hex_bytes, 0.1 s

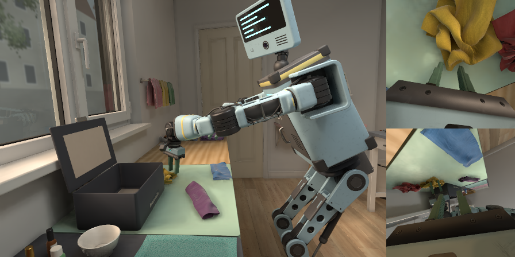R 97 223 1236, -43 57 -70, 85 -1 -53, 30. L -115 351 1098, -9 99 10, -69 -13 71, 35. Base. Camera 389, -1 14 99, 100 5 0

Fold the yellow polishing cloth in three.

800800800800800800BA77F27FF831800800800AF5800800800
